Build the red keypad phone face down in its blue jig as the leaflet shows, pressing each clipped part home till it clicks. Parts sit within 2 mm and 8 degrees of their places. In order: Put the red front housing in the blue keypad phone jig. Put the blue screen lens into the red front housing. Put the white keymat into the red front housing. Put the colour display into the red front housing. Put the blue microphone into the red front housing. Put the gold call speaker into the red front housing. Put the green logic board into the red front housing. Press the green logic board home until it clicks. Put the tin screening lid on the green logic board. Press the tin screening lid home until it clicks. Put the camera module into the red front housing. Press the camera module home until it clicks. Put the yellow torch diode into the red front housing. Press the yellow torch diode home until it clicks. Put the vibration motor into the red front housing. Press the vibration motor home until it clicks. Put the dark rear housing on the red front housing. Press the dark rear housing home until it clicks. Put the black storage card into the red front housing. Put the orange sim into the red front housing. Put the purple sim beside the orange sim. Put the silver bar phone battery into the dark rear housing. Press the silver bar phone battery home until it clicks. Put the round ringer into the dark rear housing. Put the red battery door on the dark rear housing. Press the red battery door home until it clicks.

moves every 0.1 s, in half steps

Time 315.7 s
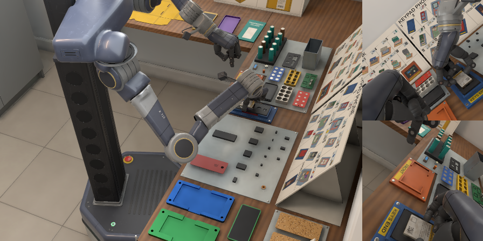C543 R539802583488599507544499590017t517524607i517569608m506545564r490542557l478541552e480776508 L526780615527595483419532550000t521456581i517452625m506456574r490460566l478462559e471749713

hold
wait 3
R499504498503500503500
R501508497504500507500
R501506497504500505500
hold
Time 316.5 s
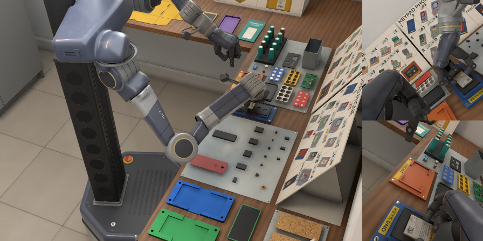C543 R539804583485598509544498590017t517524607i517569608m506545564r490542557l478541552e480776508 L526780615527595483419532550000t521456581i517452625m506456574r490460566l478462559e471749713

hold
hold
R496498501
R495498504
R496498501
R499500498
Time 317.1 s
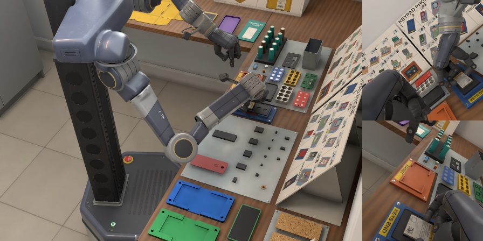C543 R538804584485598510544498590017t517524607i517569608m506545564r490542557l478541552e479776508 L526780615527595483419532550000t521456581i517452625m506456574r490460566l478462559e471749713

R501500496
hold
hold
hold
Rt500502499i501497499
Rt499500500i500499500
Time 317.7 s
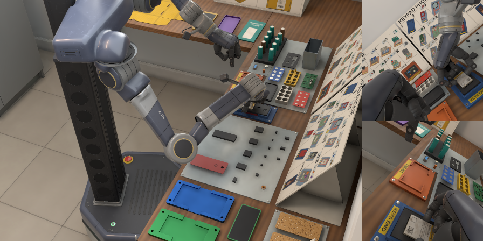C543 R539804583485598510544498590017t517524607i517569608m506545564r490542557l478541552e479776508 L526780615527595483419532550000t521456581i517452625m506456574r490460566l478462559e471749713

Rt500498500i500502500
Rt500497500i500503500
Rt500497500i499504500m500500501
Rt500499500m500499505r500500503l501498503
Rm500500506r500500504l500499503
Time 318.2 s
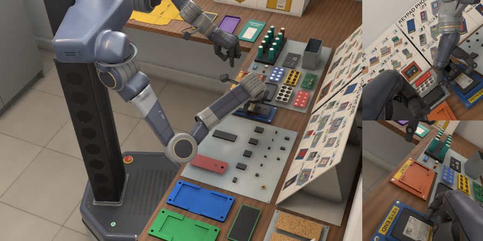C543 R539804583485598510544498590022t517521607i516572608m506544567r490542559l479540554e479776508 L526780615527595483419532550000t521456581i517452625m506456574r490460566l478462559e471749713

Rm500500506r500499503l500499502
Rm500500505r500499502l501498503
Rr500500502l501498503
Rr500500502
R499492492t500505500i501494500m500500501r500499504l500501503
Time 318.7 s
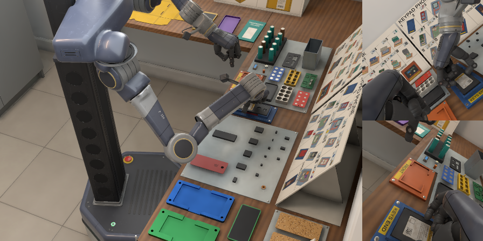C543 R539804583485598509544498590021t517522607i516573608m506544573r490542563l479538558e479776508 L526780615527595483419532550000t521456581i517452625m506456574r490460566l478462559e471749713

R501480478l500501502
R503478453
R505490420i500496500
R506498399t500501500
R505500391497502499500t500502500e471492463
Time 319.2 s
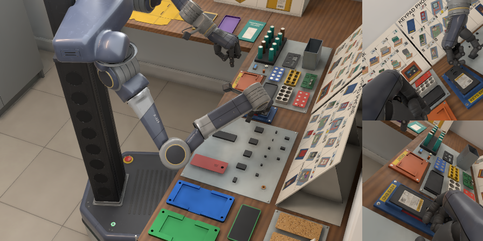C543 R540801564485598510544498590012t517527607i517565608m506544574r490540566l479539560e475776503 L526780615527595483419532550000t521456581i517452625m506456574r490460566l478462559e471749713

R507500390t500499499i500499499e475488464
R508500392t501502499i501497498m500500499r500500499l500500499e479488469
R508500392t501501500i500500499m500500501r500500501l501500500e484486472 L502504493499500496500
R508500392497500499500i500501500l501500500e486482471 L506510479496500493500
R508502392r500500501l500500501e489480474 L511520458492498488500
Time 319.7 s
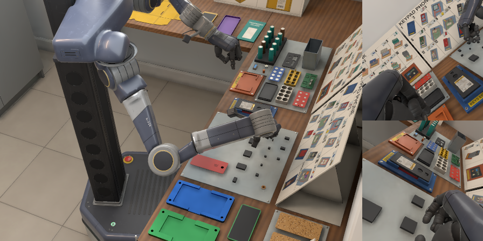C543 R543801534486599508544499590010t518529607i518565607m507544574r490540566l479539560e469772494 L528782612530593481420536549000t521456581i517452625m506456574r490460566l478462559e472753711

R508500392499502498500e494478475 L518528441490498482500
R508500392e498474475 L522534429488498477500
R508500392 L524538422485498475500
R506500392497500499500 L522538423485498475500
R506500394 L517536433486498477500
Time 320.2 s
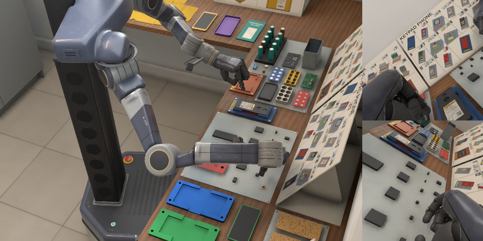C543 R545802504488599508545498589011t518529607i518565607m507544575r490540566l479539560e469765488 L535791592549582471429557542000t521456581i517452625m506456574r490460566l478462559e470778694

R505500408497502499500 L512532449490498482500
R504502431 L510530467494500489500
R502504457 L507530483496500495500
R501502483 L504532492
L499524498
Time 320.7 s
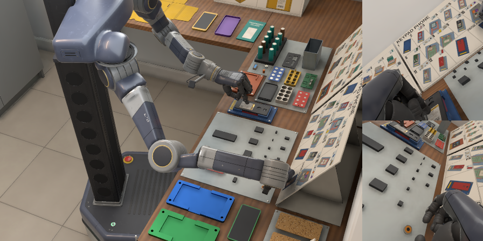C543 R546803490488599508546499589011t518529607i518565607m507544575r490540566l479539560e472759485 L537800584554578469433563539000t521456581i517452625m506456574r490460566l478462559e463787684

L498510501
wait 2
L499500503
hold
R499498503
R499498504 L499500504
hold
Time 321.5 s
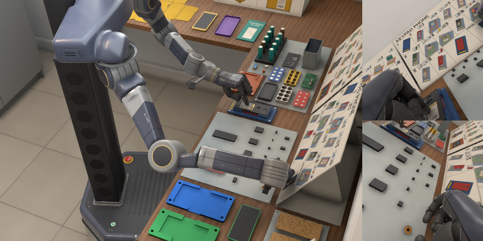C543 R546803491488599507546499589011t518529607i518565607m507544575r490540566l479539560e472759485 L537801584554578468433563539000t521456581i517452625m506456574r490460566l478462559e462788684

hold
hold
L498502501
L498506501
L499510503
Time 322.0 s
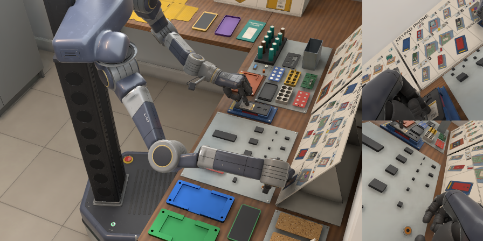C543 R546803491488599507546499589011t518529607i518565607m507544575r490540566l479539560e472759486 L537802585555578468433563539000t521456581i517451625m506456574r490460566l478462559e462788684

L499514503
L499516503i500501500
L501518502i500502499
L503518501i501504499
L503520501i501503499
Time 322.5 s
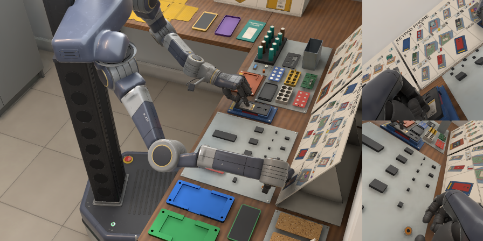C543 R546802491488599507546499589011t518529607i518565607m507544575r490540566l479539560e472759486 L537803585555577468433564538000t521456581i517448626m506456574r490460566l478462559e461788684

L503520501
L503522501i501504499
Li501506498
hold
hold
R491510505 L503500503i501508498
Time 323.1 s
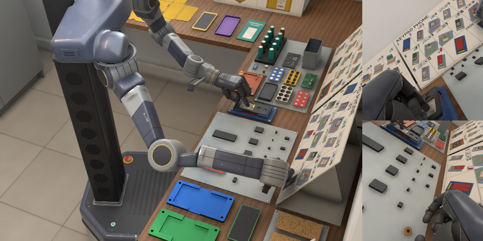C543 R546802491488599507546499589011t518529607i518565607m507544575r490540566l479539560e472759486 L537803585555577467434564538000t521456581i517447626m506456574r490460566l478462559e460788684

R484522510e480516496 L500480513504500505500i501509497
R484524510 L493458536508500510500
R485518507 L481442561512502517500i500504498
R489514506 L475436576514502523500i500499500
R494512502 L472438579515502526500
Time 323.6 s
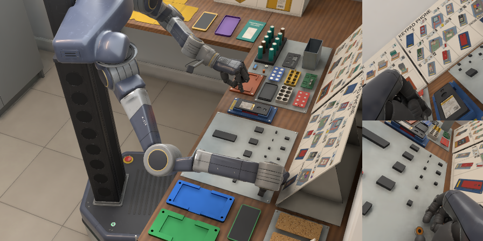C543 R543808493488599507546499589011t518529607i518565607m507544575r490540566l479539560e468763486 L534792597545585474427552543000t521456580i518456623m506456574r490460566l478462559e469776697

R498508501 L473440577515502526500e538386576
L476444572517502524500
L479456558513502519500
L484468541509502514500
Rt499501500 L491482522
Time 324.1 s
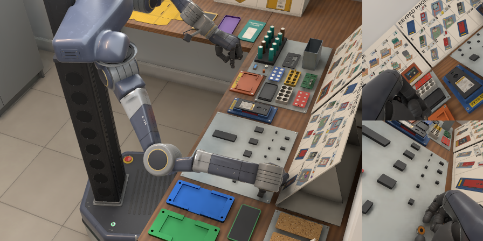C543 R543809493488599507546499589010t518529606i518565607m507544575r490540566l479539560e468763486 L527780614527595484419532550000t521456580i518456623m506456574r490460566l478462559e474749712

L496494508
R498500501
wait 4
L497500499
Rt500499500
hold
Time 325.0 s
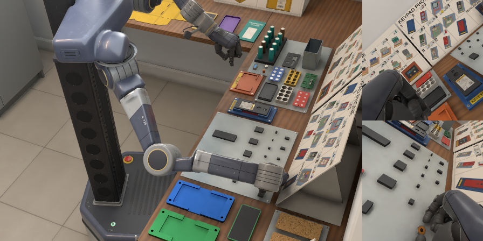C543 R543809493488599507546499589010t517529606i518565607m507544575r490540566l479539560e468764486 L527779615526595484419531550000t521456580i518456623m506456574r490460566l478462559e474748712

hold
Rt500504500i500495500
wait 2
Rt500503500i500495500
Ri500495500
Rt500500501i500498500
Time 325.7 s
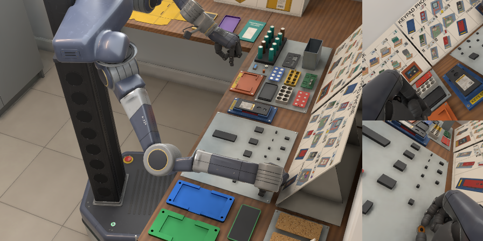C543 R543809493488599507546499589003t517533607i518559608m507544575r490540566l479539560e468763486 L527779615526595484419531550000t521456580i518456623m506456574r490460566l478462559e474748712

Rt500500499i500499499m500500499r500500499l500500499
Rt501501498i501498498m500500497r500500497l500500497
Rt501502498i501496498l501500497
Rt500503499m500500497r500500497
Ri500496499m500500497r500500497l501501498
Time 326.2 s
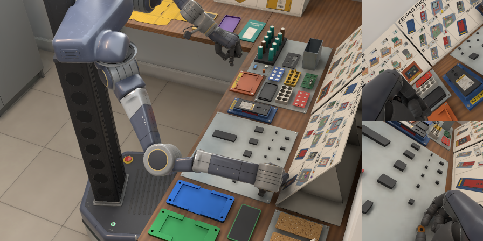C543 R543809493488599507546499589003t518533606i519559608m507544571r491540563l479539557e468764486 L527779615526595484419531550000t521456580i518456623m506456574r490460566l478462559e474748712

Rm500500497l500500498
Rm500500497r499500497l500500498
R498496501
R499486503m500500497r500501498l500501498
R499472504
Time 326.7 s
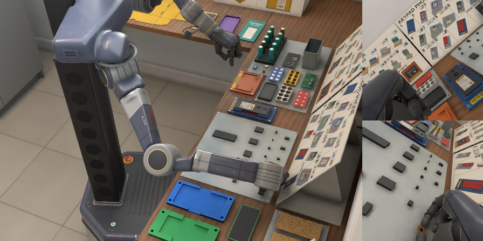C543 R543807493488599507546499589003t518533607i518559608m507544567r490541560l479540554e468763486 L527779614526595485419531550000t521456580i518456623m506456574r490460566l478462559e474748712

R498462507 L498498501
R499464528
R502476561
R505488589
R507496601e502522518
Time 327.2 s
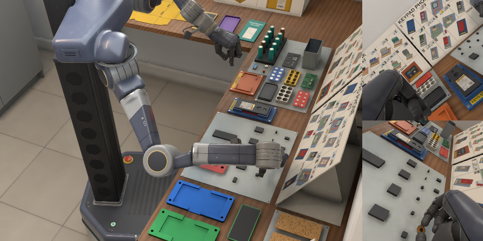C543 R544801507488599507546499589003t518533607i518559608m507544566r490541559l479540553e467766487 L527779614526595485419531550000t521456580i518456623m506456574r490460566l478462559e474748712

R506500606e505520520
R505500608e510520524
R505500608e515520526
R505500608e520516527
R505500608e522512528
